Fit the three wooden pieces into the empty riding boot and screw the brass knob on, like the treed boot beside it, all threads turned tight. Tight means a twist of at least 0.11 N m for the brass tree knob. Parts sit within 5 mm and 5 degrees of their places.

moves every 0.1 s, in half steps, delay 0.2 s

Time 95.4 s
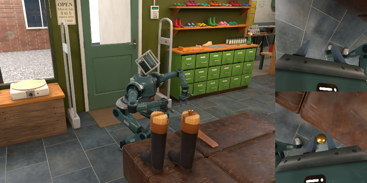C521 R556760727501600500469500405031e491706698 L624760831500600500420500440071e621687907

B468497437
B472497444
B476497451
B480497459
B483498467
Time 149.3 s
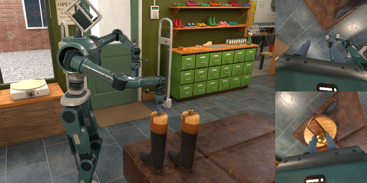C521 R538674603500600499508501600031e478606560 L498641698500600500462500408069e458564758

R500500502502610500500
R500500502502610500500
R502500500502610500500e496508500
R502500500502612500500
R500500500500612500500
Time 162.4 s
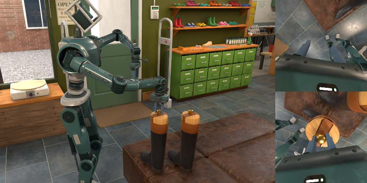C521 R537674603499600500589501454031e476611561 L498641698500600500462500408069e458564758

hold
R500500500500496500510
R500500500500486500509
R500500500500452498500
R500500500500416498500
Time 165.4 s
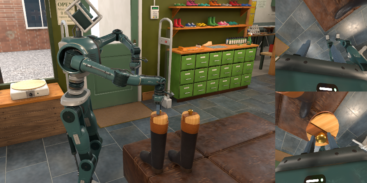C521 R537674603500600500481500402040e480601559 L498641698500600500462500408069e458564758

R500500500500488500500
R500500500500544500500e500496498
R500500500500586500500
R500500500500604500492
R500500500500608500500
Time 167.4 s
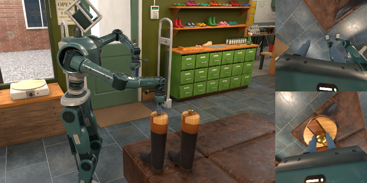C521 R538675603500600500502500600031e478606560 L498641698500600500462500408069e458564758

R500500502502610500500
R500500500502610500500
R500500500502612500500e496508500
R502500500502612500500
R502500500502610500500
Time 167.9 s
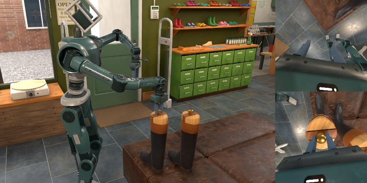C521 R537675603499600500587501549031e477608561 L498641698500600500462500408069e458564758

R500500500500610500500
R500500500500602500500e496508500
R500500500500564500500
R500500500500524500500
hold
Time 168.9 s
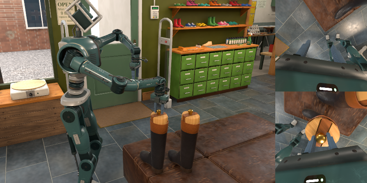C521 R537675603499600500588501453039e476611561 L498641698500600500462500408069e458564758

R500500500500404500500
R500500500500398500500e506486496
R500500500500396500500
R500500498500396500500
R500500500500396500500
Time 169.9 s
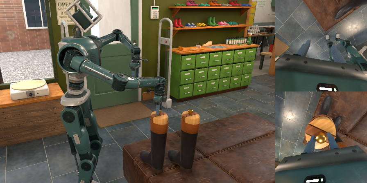C521 R537675603500600500530500595040e478607560 L498641698500600499462500408069e458564758

R500500500500396500500
R500500502500396500500e504488500
R500500500500396500500
R500500500500398498500
R500500502500398498500
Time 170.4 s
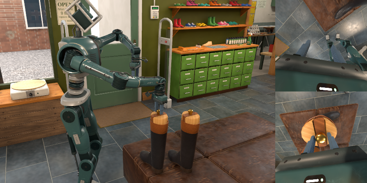C521 R537675603499600500437499578040e478604560 L498641698500600500462500408069e458564758

R500500500498396500500
R500500500498396500500e502490500
R500500500500396500500
R500500500500396500500
R500500500500404498500
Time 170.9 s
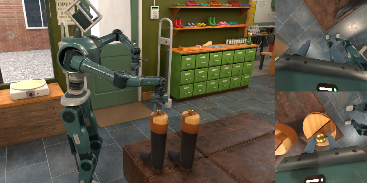C521 R537675603500600500400500491040e479603560 L498641698500600500462500408069e458564758

R500500500500440498500e504490498
hold
hold
R500500500500500500496
hold
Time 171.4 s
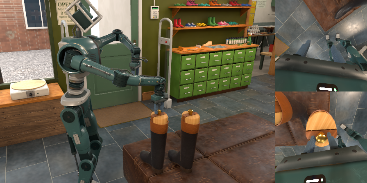C521 R537675603500600500420500440040e479601559 L498641698500600500462500408069e458564758

R500500500500500500496
hold
R500500500500500500496
hold
R500500500500508500496
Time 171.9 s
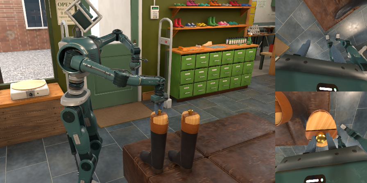C521 R537675603500600500420500440032e479601559 L498641698500600500462500408069e458564758

R500500500500544500500
R500500500500582502500
R500500500502600502500
R500500500502604500500
R500500500500604500500e500506502
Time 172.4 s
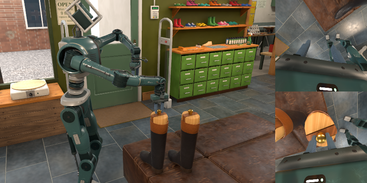C521 R538675603500600500403500477031e479602560 L498641698500600500462500408069e458564758

R500500500500604502500
R500500500500604502500
R500500500500604502500e498504502
R500500500502604500500
R500500502502604500500
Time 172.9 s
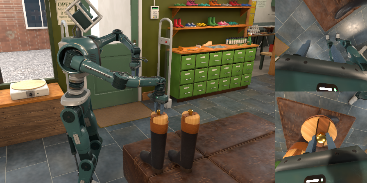C521 R537675603500600500427500568031e478604560 L498641698500600500462500408069e458564758

R500500502502604502500
R500500500502604502500e500504502
R500500500500604500500
R500500500500602500500
R500500500500602500500
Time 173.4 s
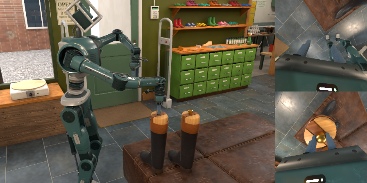C521 R537675603499600500516500599031e478606560 L498641698500600500462500408069e458564758

R500500500500604500500e498506500
R500500500502604500500
R500500500502604500500
R500500500500604500500
R500500502500602500500e498506504
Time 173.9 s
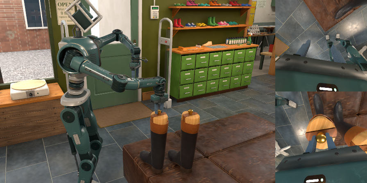C521 R537675603500600500591500543031e477608560 L498641698500600500462500408069e458564758

R500500502500590500500
R500500500500572500500
R500500500500556500500
R500500500500542500500
R498500500500524500500
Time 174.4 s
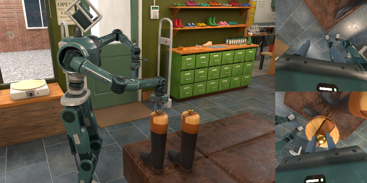C521 R538675603500600500594500465032e476610561 L498641698500600500462500408069e458563758

hold
hold
R498500500500502500515
hold
R500500498500500500500
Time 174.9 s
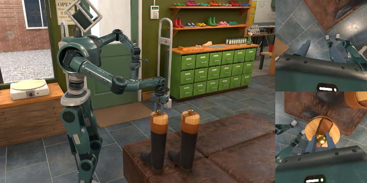C521 R538675603500600500587500451033e476611561 L498641698500600500462500408069e458563758

hold
hold
R500492500
R500480500
R500464500
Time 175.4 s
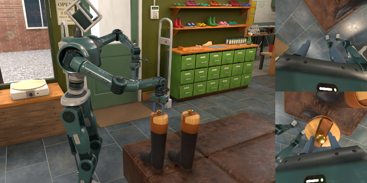C521 R537675603500600500587500451046e476611561 L498641698500600500462500408069e458563758

R500450500e509476488
R500436500e511468487
R500428500
R500432500
R500444500
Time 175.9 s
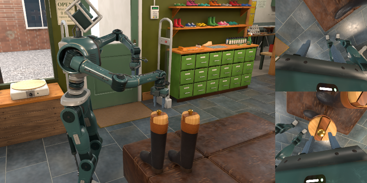C521 R538662603500600500587500451046e477607559 L498641698500600500462500408069e458564758

R500460500
R500474500
hold
R500496500
hold
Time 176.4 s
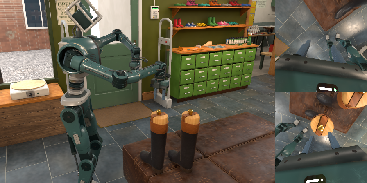C521 R538650603500600500587500451046e479601557 L498641698500600500462500408069e458564758

R500500500
hold
hold
hold
hold
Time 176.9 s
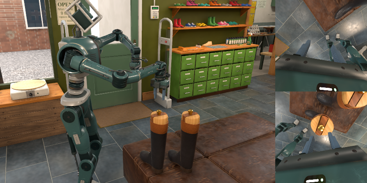C521 R538650603500600500587500451046e479601557 L498641698500600500462500408069e458564758

hold
hold
hold
hold
hold
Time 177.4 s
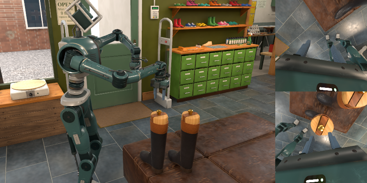C521 R538650603500600500587500451046e479601557 L498641698500600500462500408069e458564758

done
